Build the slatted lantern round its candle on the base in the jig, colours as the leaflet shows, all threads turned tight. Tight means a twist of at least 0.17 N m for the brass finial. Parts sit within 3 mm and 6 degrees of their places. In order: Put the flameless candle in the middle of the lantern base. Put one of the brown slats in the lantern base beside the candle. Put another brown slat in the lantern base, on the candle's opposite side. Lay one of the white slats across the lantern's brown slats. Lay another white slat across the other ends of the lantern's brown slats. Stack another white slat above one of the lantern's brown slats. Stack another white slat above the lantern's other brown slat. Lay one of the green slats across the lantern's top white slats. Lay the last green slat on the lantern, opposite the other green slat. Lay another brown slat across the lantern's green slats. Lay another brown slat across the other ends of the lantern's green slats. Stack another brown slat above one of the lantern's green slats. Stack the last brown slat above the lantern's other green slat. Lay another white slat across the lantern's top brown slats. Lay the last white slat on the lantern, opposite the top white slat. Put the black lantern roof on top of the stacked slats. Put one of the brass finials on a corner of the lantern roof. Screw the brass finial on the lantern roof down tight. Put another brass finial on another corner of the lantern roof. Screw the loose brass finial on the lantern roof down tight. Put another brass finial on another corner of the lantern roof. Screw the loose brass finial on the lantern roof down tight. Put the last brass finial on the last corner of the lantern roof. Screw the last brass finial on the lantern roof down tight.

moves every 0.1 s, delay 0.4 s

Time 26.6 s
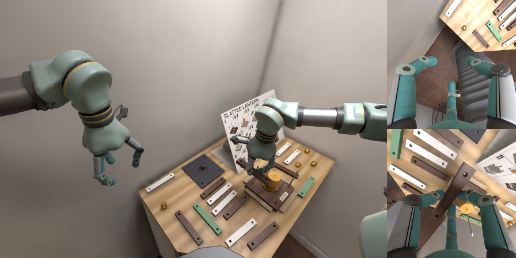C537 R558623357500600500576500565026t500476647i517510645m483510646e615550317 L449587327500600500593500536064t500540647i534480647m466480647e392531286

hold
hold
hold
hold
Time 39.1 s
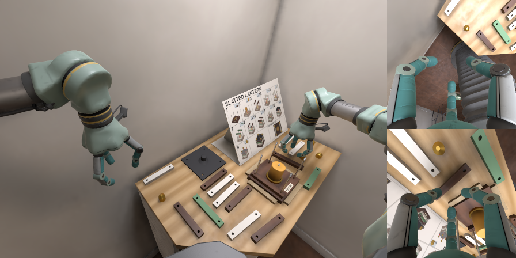C537 R606630386500600500448500414043t500471647i526515647m474515646e615557316 L449587327500600500593500536064t500540647i534480647m466480647e391532286

hold
hold
hold
hold
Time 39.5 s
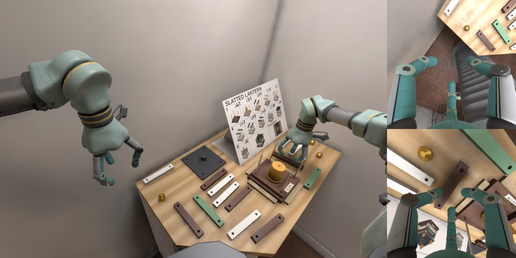C537 R606636386500600500431500428043t500471647i526515647m474515646e614559317 L449587327500600500593500536064t500540647i534480647m466480647e391532286

R499503500
R499509500
R499514500
R500515499
R499514499
R499512499
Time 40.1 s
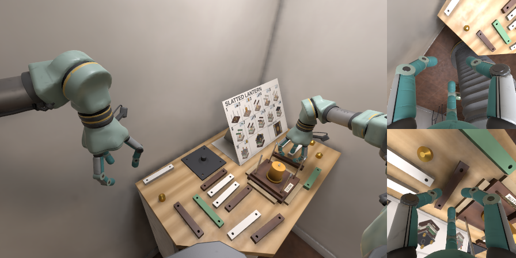C537 R606636386500600500431500428043t500471647i526515647m474515646e614559318 L449587327500600500593500536064t500540647i534480647m466480647e391532286

R499509498
R500505498
R500502498
hold
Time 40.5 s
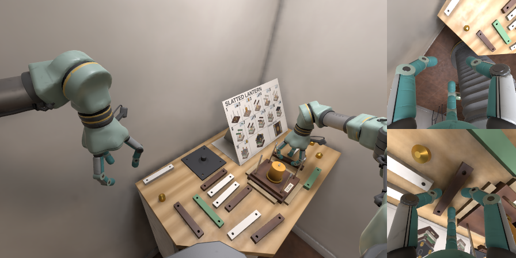C537 R606643386500600500431500428043t500471647i526515647m474515646e612562319 L449587327500600500593500536064t500540647i534480647m466480647e391532286

hold
R499498499
hold
Rt500505500i496498500m503498500
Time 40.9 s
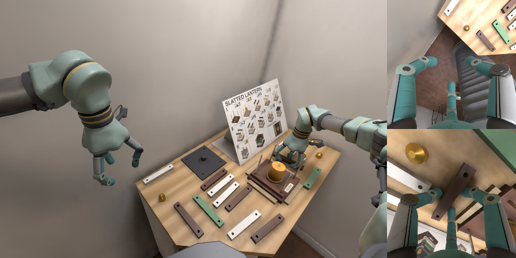C537 R606646386500600500431500428043t500471647i526515647m474515646e612563319 L449587327500600500593500536064t500540647i534480647m466480647e391532286

Rt500511500i489494500m510494500
Rt500503499i496498499m504498499
Rt500506498i492496497m508495497
R499496498
R500486498t500507498i494496498m506496498
R500472498i496496499m504497499
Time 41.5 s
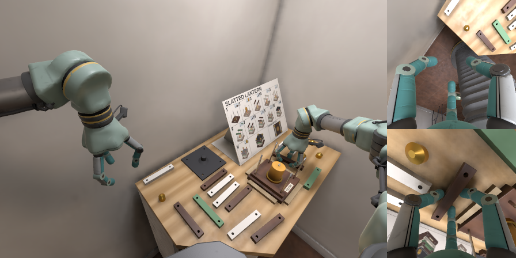C537 R606646387500600500431500428032t500477647i521512647m479512647e612563319 L449587327500600500593500536064t500540647i534480647m466480647e391532286

R498455497500501500500m503497499
R494444494500503500500m503497499
R489439488500504500500i497497498
R484440482500504500500
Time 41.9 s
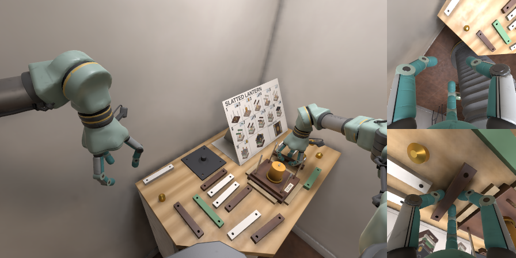C537 R606645386500600500431500428027t500477646i517511645m483511645e612563319 L449587327500600500593500536064t500540647i534480647m466480647e391532286

R478445476499504500500
R473452471499504500500
R470466468499503500500
R471480468500503500500
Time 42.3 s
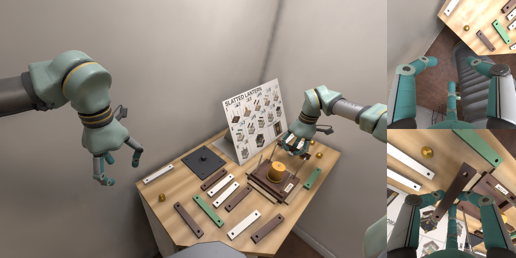C537 R604627385500600500429500430026t500477646i516511645m484511645e616556315 L449587327500600500593500536064t500540647i534480647m466480647e391532286

R475492473
R481497479499502500500i499496500m502496499
R489499487
hold
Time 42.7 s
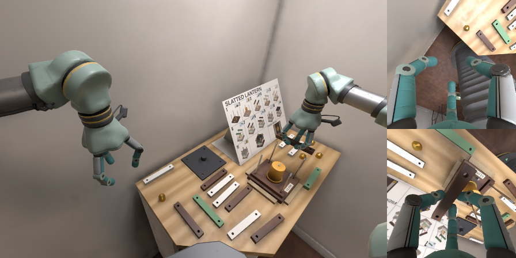C537 R594608374500600500425500434025t500477646i515511645m484511645e621552309 L449587327500600500593500536064t500540647i534480647m466480647e391532286

hold
hold
hold
R501498500
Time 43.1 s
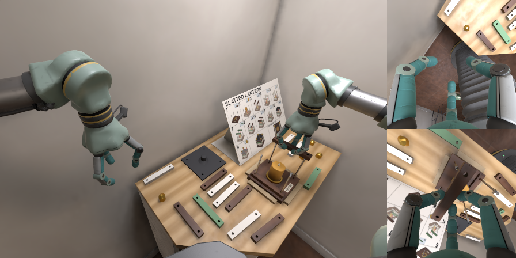C537 R588607367500600500424500436025t500477646i516511645m484511645e623552306 L449587327500600500593500536064t500540647i534480647m466480647e391532286

R502499502500500501500
R503500503i498496498m501495498
R504500503499500501500
R505500504
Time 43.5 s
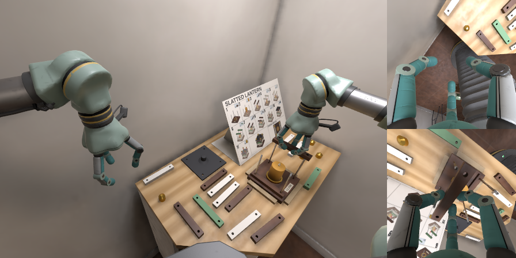C537 R588607367500600500424500435025t500477646i516511646m485511645e623552306 L449587327500600500593500536064t500540647i534480647m466480647e391532286

R504500503499500501500i498497499m502497499
R503501502
R501503500
R500504499
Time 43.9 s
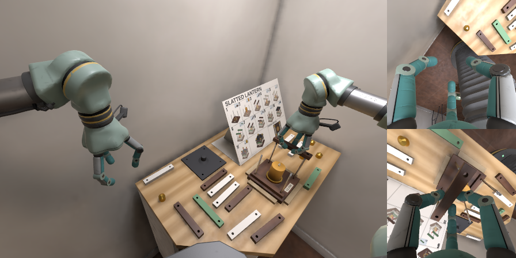C537 R589608369499600499424498435025t500477647i515511645m484511645e623552307 L449587327500600500593500536064t500540647i534480647m466480647e391532286

R499505498
R499505499
R499505499
R500505499
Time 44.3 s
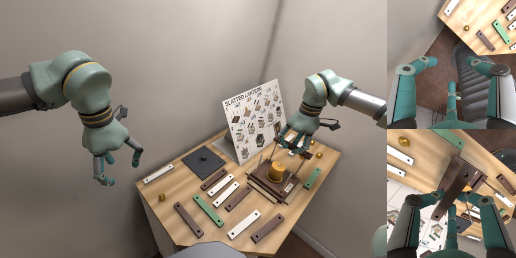C537 R590609370498600498424497436025t500477647i515511645m484511645e622552307 L449587327500600500593500536064t500540647i534480647m466480647e391532286

R500505498
R500504498
R499502498
R499500499
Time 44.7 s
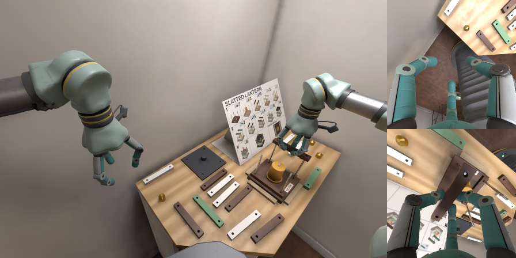C537 R590612370498600498424497436025t500477647i515511645m484511645e622553307 L449587327500600500593500536064t500540647i534480647m466480647e391532286

hold
hold
hold
R499506498501500499500
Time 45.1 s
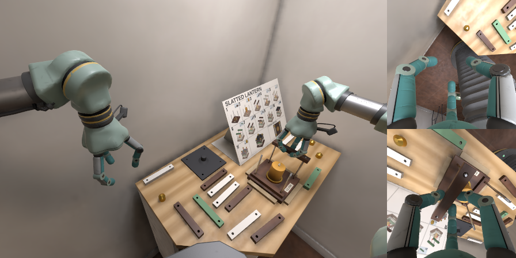C537 R590614370498600498424497436025t500477647i515511645m484511645e622553307 L449587327500600500593500536064t500540647i534480647m466480647e391532286

R499515498502500498500
R499527497503500497500
R499534498504500496500
R499538497
R499538498502500498500
R499534498e495506508
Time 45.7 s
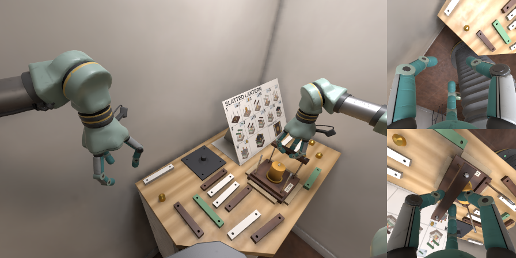C537 R590615370499600499424498435025t500477647i515511645m484511645e622554307 L449587327500600500593500536064t500540647i534480647m466480647e391532286

R499529499e494503509
R499522499e494503508
R500515498
R500508498
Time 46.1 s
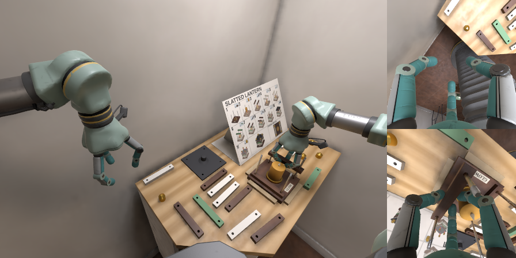C537 R590630370503600502424504436025t500477647i515511645m484511645e622557308 L449587327500600500593500536064t500540647i534480647m466480647e391532286

hold
hold
hold
Rt500505498i499497499m501497499
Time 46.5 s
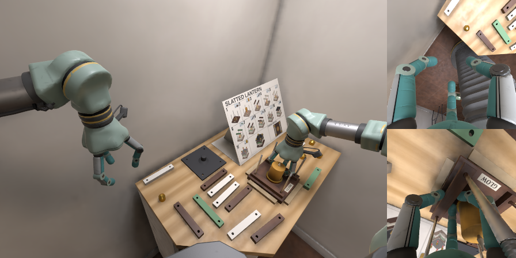C537 R590640370503600503424504435025t500477647i515511645m484511645e621558309 L449587327500600500593500536064t500540647i534480647m466480647e391532286

R499495499t500500499i504500500m497500500
R499484499t500495500i509503501m492503501
R500469499t500494500i510504501m490504501
R500452498t500494500i509504501m491504501
R500439498500499500500t500497500i504502501m495502501
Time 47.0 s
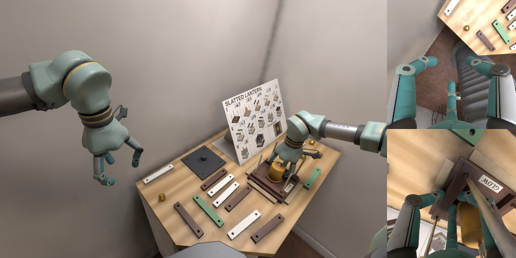C537 R590641370503600503424504436025t500477647i516511645m484511645e621559309 L449587327500600500593500536064t500540647i534480647m466480647e391532286

R499434498500495500500
R497438499500489500500
R493451499499473499500
R488464499499458499500
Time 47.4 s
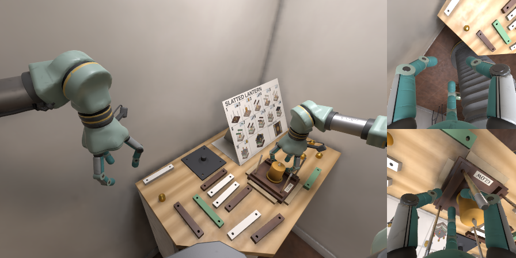C537 R590629370503600503424504435043t500470646i525515646m475515646e622557308 L449587327500600500593500536064t500540647i534480647m466480647e391532286

R482476499499448499500m501500500
R477483498500445499500
R473489498500444499500
R471493498500444499500e490491512
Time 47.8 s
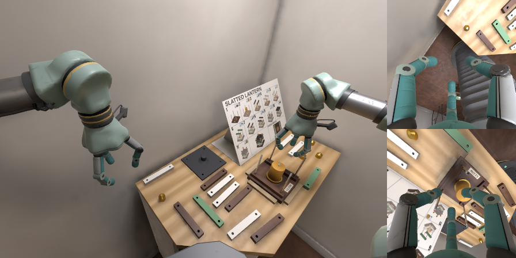C537 R588608370503600503440504420045t500470646i526515647m473515647e623552306 L449587327500600500593500536064t500540647i534480647m466480647e391532286

R471496498500444499500
R471498498501444499500
R471500498501445499500
R471502499502445499500
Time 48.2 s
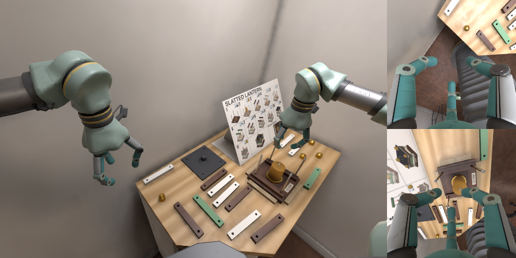C537 R580603369501600504506504400044t500470646i526515647m474515647e621550309 L449587327500600500593500536064t500540647i534480647m466480647e391532286

R471503499502445498500
R471503498502444498500
R471503498502444498500
R471504498502445498500
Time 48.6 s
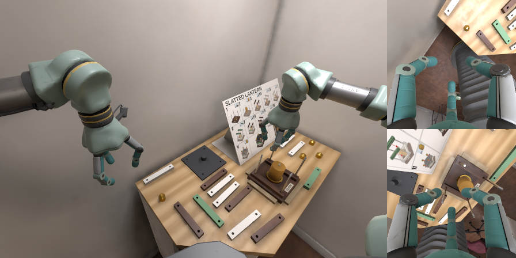C537 R569603369499600505570504429044t500470646i526515647m474515647e618547313 L449587327500600500593500536064t500540647i534480647m466480647e391532286

R471505498503445498500e485493514
R472505498503445498500
R472505498504445498500
R472506498504445497500
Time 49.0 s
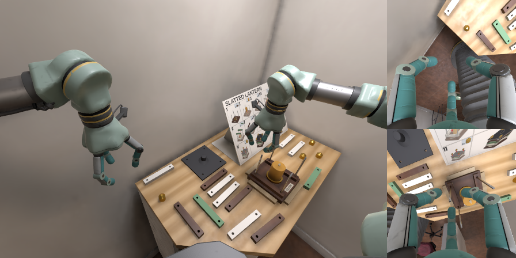C537 R560604369498600507599503484044t500470646i526515647m474515647e613546318 L449587327500600500593500536064t500540647i534480647m466480647e392532286

R472507498504445497500
R472507499504445496500
R472507499504445496500
R472507498504445496500
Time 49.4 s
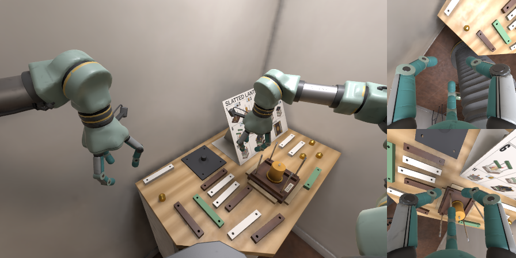C537 R548607369495600508580499559044t500470646i526515647m474515647e609544322 L449587327500600500593500536064t500540647i534480647m466480647e392532286

R472507498504445496500
R472507498505445496500
R470508499505448497500
R466509498505453497500
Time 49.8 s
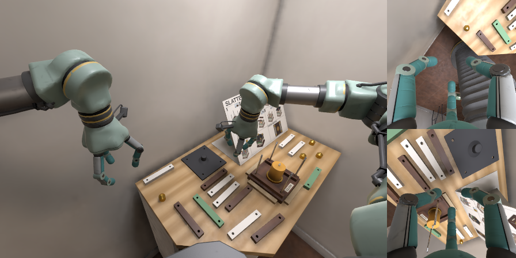C537 R538610369494599509522492597044t500470646i526515647m474515647e602543327 L449587327500600500593500536064t500540647i534480647m466480647e392532286

R455513498503469498500
R443517498
R435519499
R433520499
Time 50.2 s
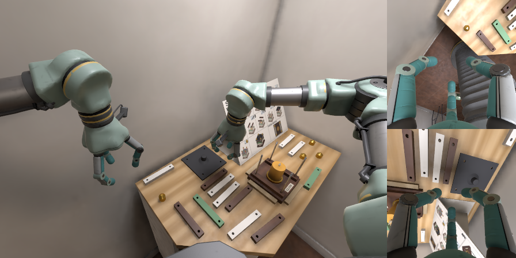C537 R529613369492599510462487591044t500470646i526515647m474515647e595542332 L449587327500600500593500536064t500540647i534480647m466480647e392532286

R433519498
R434519498
R434519498
R436519498
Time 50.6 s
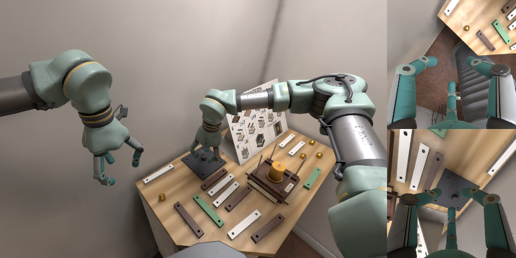C537 R506621369492599510438487577044t500470646i526515647m474515647e579544340 L449587327500600500593500536064t500540647i534480647m466480647e392532286

R441517498
R449515498
R461511498
R472508499
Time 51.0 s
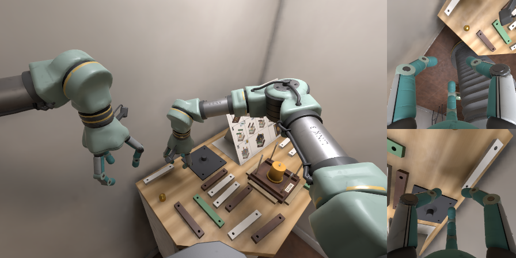C537 R482628369492599510438487578044t500470646i526515647m474515647e555549346 L449587327500600500593500536064t500540647i534480647m466480647e392532286

R486504499
R495501499
R500498499
hold
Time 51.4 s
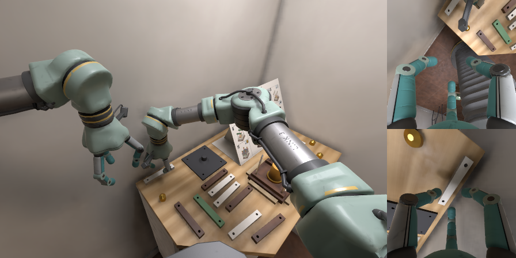C537 R465634369492599510438487578044t500470646i526515647m474515647e536554346 L450587327500600500593500536064t500540647i534480647m466480647e393532286

hold
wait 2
R502499499
hold
hold
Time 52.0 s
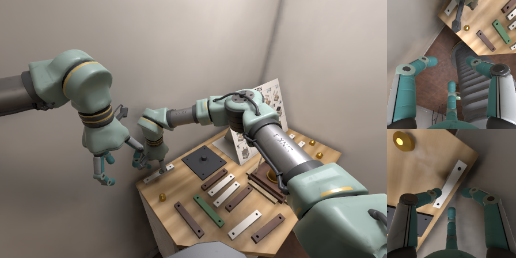C537 R461635369491599511438486577044t500470646i526515647m474515647e532556345 L449587327500600500593500536064t500540647i534480647m466480647e392532286

hold
R501504499
R502510499
R502515499
R501516499
R500515499
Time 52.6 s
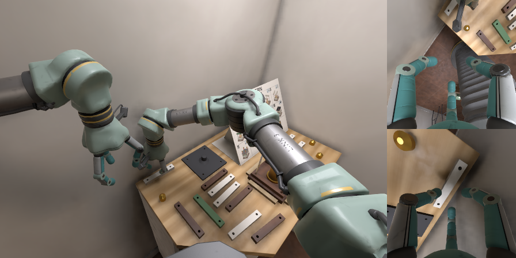C537 R461635369491599511438486577044t500470646i526515647m474515647e532556346 L449587327500600500593500536064t500540647i534480647m466480647e392532286

R500513498
R501510498
R501506499
hold
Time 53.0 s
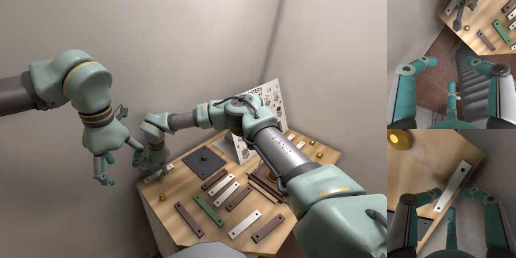C537 R462640369491599511438486577044t500470646i526515647m474515647e532559345 L449587327500600500593500536064t500540647i534480647m466480647e392532286

R500500499
hold
hold
hold
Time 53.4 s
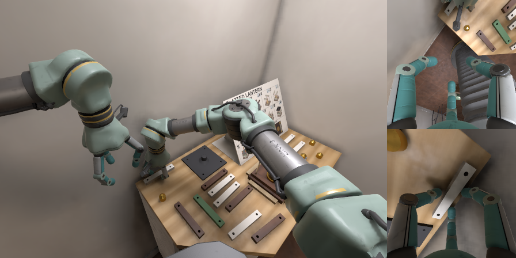C537 R462645369491599511438486577044t500470646i526515647m474515647e531562345 L449587327500600500593500536064t500540647i534480647m466480647e392532286

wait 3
Rt500508500i492495500m507496500
Rt500511500i489494500m510494500
Rt500509500i493496500m507496500
R501499498t500503499i495497498m504497498
Rt500504497i495496496m505496496
hold
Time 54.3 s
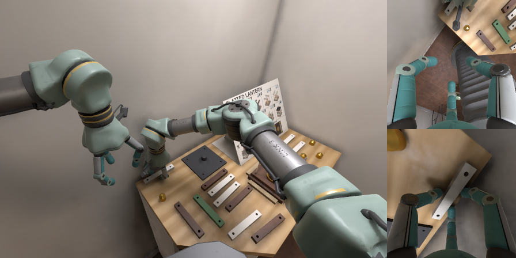C537 R462645369491599511438486577037t500474646i523513647m477514647e531562345 L449587327500600500593500536064t500540647i534480647m466480647e392532286

R502492499t500508498i494495498m506495498
R504480500500502500500t500508498i496496499m504496499
R515471500499510501500
R531471499498523502500
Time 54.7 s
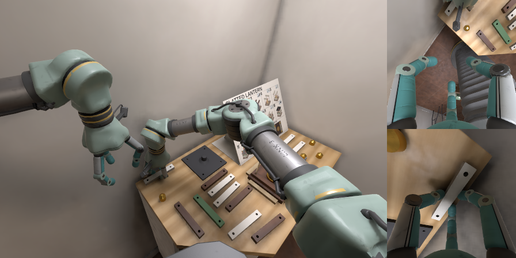C537 R462645369491599511438486577028t500477647i517511646m482512646e531562345 L449587327500600500593500536064t500540647i534480647m466480647e392532286

R545475498496534502500t500507498i496495498m504496499
R551478498496538503500
R552479499496539503500
R551480499495539502500
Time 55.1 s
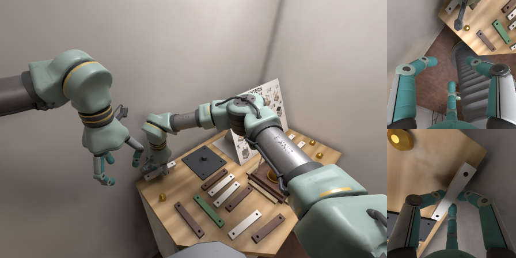C537 R465638369491599511444486582024t500477647i515511646m485511645e534558346 L450587327500600500593500536064t500540647i534480647m466480647e393532286

R550480499495540502500
R550479499496540502500
R551479498496539502500m502495498
R551479498496539501500
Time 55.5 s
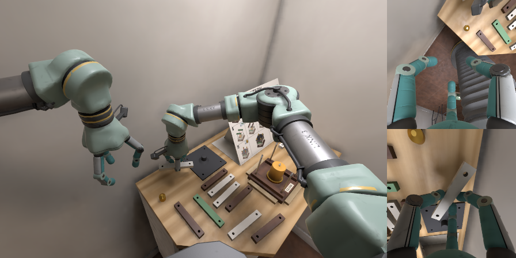C537 R483631369492599510490490599023t500477647i514511645m486511646e551553347 L449587327500600500593500536064t500540647i534480647m466480647e392532286

R551480498496539501500
R550480499497539501500
R550480499497539501500
R550479499497540501500
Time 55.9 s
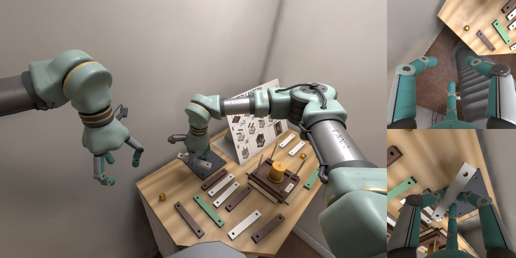C537 R502623369494600507540496592023t500477647i514511645m486511645e570550344 L449587327500600500593500536064t500540647i534480647m466480647e392532286

R550480498496540500500
R550479498497539500500
R550479498497539500500
R550479498498539500500
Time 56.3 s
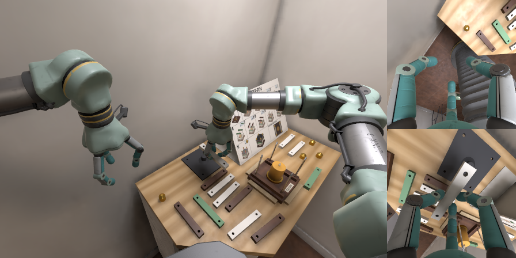C537 R521616369495600506579500561023t500477647i514510645m486510645e586548338 L449587327500600500593500536064t500540647i534480647m466480647e392532286

R550480498497539500500
R551481498498539499500
R551484499498539499500
R552487499498539499500
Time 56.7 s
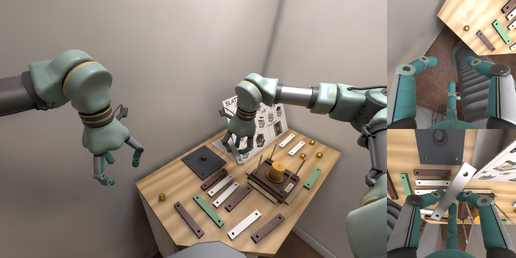C537 R540609368497600504599503514023t500477647i514510645m486510645e600547329 L449587327500600500593500536064t500540647i534480647m466480647e392532286

R549492499498537499500
R543499498498533499500
R531506498499527499500
R518512499500520499500
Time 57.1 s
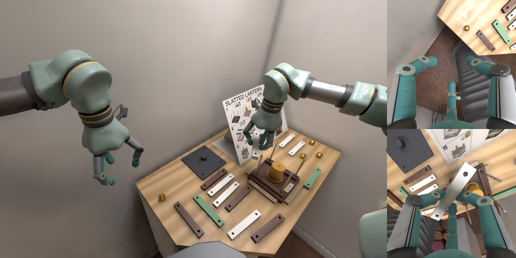C537 R557604368498600502595502469023t500477647i514510645m486510645e611547320 L449587327500600500593500536064t500540647i534480647m466480647e392532286

R507512499500513499500
hold
hold
hold
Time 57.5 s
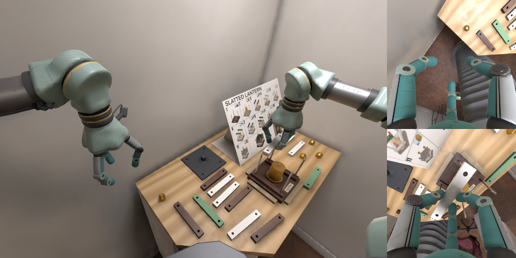C537 R574604368499600500571501429022t500477647i512510645m487510645e618549313 L449587327500600500593500536064t500540647i534480647m466480647e391532286

hold
hold
hold
R498498499
Ri500495499
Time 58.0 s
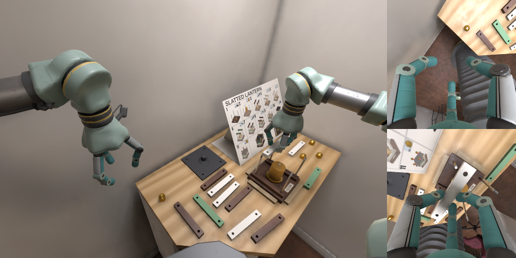C537 R575607368500600500565500424022t500477647i512510645m487510645e619550312 L449587327500600500593500536064t500540647i534480647m466480647e391532286

hold
hold
hold
R498498500
R496499501
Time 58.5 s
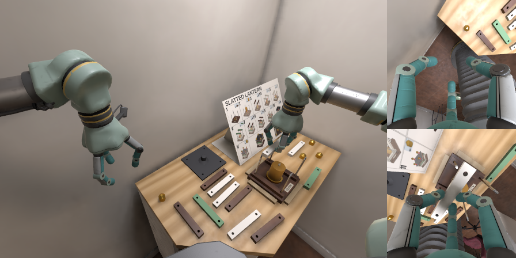C537 R575607368500600500565500424022t500477647i513510645m487510645e618550312 L449587327500600500593500536064t500540647i534480647m466480647e391532286

R495499503
R495500503
R495500503501499499500
R495500502
R497502501
R498503500
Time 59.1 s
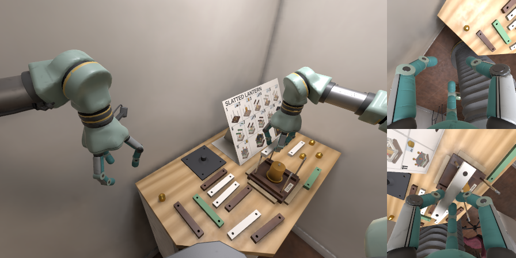C537 R574607369500600500565500424022t500476647i513510645m487510645e618550313 L449587327500600500593500536064t500540647i534480647m466480647e391532286

R499505499
R499505499
R500505498
R500504498
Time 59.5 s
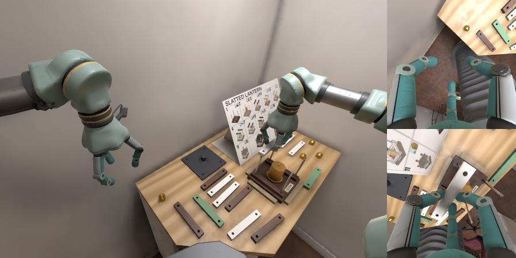C537 R573608371501600501566500425022t500476647i513510645m487510645e616550315 L449587327500600500593500536064t500540647i534480647m466480647e391532286

R500504498
R499505499
R499504499
hold
